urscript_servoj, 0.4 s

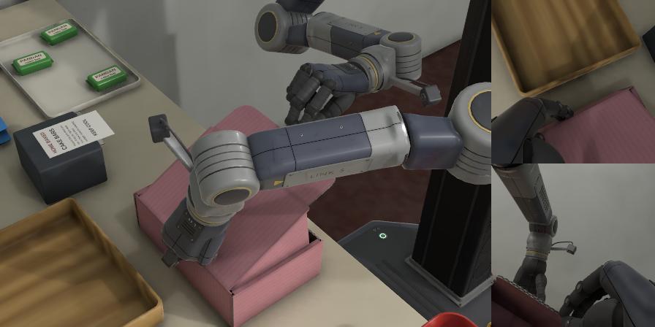R joints 35 25 -115 116 -69 -86 77, 418 6 171, 83 3 -56, 56 1 83, 0, tips 15 41 124, 23 49 124, 6 47 124, -10 42 60, -21 41 55. L joints 8 79 -78 33 98 -81 33, 592 14 102, -63 -42 -65, -75 12 65, 96, tips 15 11 123, 24 -108 123, 7 -112 124, -10 -40 66, -21 -38 59. Torso joints 552. Base. Camera 979 612 846, -45 -59 -67, -79 61 0
servoj([0.6182, 0.4420, -2.0125, 2.0258, -1.1978, -1.4962, 1.3497]) # right
rq_move(255) # right
set_thumb([0.015, 0.041, 0.124]) # right
set_index([0.023, 0.049, 0.124]) # right
set_middle([0.006, 0.047, 0.124]) # right
set_ring([-0.010, 0.042, 0.060]) # right
set_little([-0.021, 0.041, 0.055]) # right
servoj([0.1320, 1.3869, -1.3643, 0.5694, 1.7074, -1.4130, 0.5710]) # left
rq_move(0) # left
set_thumb([0.015, 0.011, 0.123]) # left
set_index([0.024, -0.108, 0.123]) # left
set_middle([0.007, -0.112, 0.124]) # left
set_ring([-0.010, -0.040, 0.066]) # left
set_little([-0.021, -0.038, 0.059]) # left
set_torso([0.552])
set_base([0.000, 0.000, 0.0000])

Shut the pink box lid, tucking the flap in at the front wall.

servoj([0.6409, 0.5081, -2.1648, 1.7753, -1.4106, -1.5518, 1.6745]) # right
set_thumb([0.016, 0.045, 0.122]) # right
set_index([0.023, 0.050, 0.125]) # right
set_middle([0.006, 0.049, 0.125]) # right
set_ring([-0.010, 0.042, 0.061]) # right
set_little([-0.021, 0.040, 0.055]) # right
servoj([0.1259, 1.3840, -1.3636, 0.5616, 1.7133, -1.4262, 0.5686]) # left
rq_move(4) # left
set_index([0.023, -0.104, 0.125]) # left
set_middle([0.005, -0.100, 0.127]) # left
set_little([-0.021, -0.039, 0.059]) # left
set_base([0.000, 0.000, -0.0002])
